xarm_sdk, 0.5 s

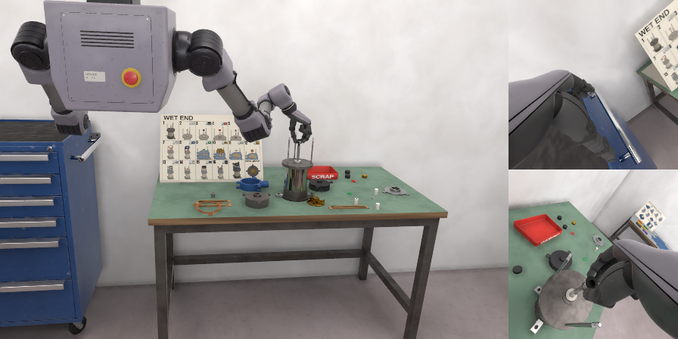R 555 -599 265, 0 0 -100, 26 -96 0, 19, tips 15 31 124, 22 65 125, 5 64 125, -12 43 55, -28 40 50. L 590 285 413, 0 0 -100, -100 0 0, 96, tips 15 12 123, 26 -105 124, 5 -106 125, -16 -106 122, -40 -102 103. Base. Camera -1109 -287 653, 95 -7 -30, -6 -100 4
right.set_servo_cartesian([554.8, -599.3, 265.0, 180.0, 0.1, 15.2])
right.set_gripper_position(165)
right.move_thumb(14.9, 31.3, 124.5)
right.move_index(22.1, 65.5, 125.1)
right.move_middle(5.0, 64.5, 125.1)
right.move_ring(-11.8, 43.5, 55.4)
right.move_little(-27.8, 40.3, 50.4)
left.set_servo_cartesian([589.7, 285.0, 412.8, 180.0, 0.0, -90.0])
left.set_gripper_position(850)
left.move_thumb(15.0, 12.0, 123.1)
left.move_index(25.9, -105.5, 124.4)
left.move_middle(5.0, -106.2, 125.3)
left.move_ring(-16.1, -106.3, 121.7)
left.move_little(-39.7, -102.0, 103.2)
base.move(0.0, 0.0, 0.0)

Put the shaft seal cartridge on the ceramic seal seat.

right.set_servo_cartesian([555.4, -599.2, 207.1, 179.9, 0.1, 15.3])
right.set_gripper_position(32)
right.move_thumb(16.0, 45.1, 120.5)
right.move_index(21.1, 58.7, 123.4)
right.move_middle(5.0, 57.8, 122.5)
right.move_ring(-11.6, 43.5, 55.3)
right.move_little(-27.4, 39.6, 50.9)
left.set_servo_cartesian([589.7, 284.7, 412.7, 180.0, 0.0, -90.0])
left.move_index(25.9, -105.4, 124.4)
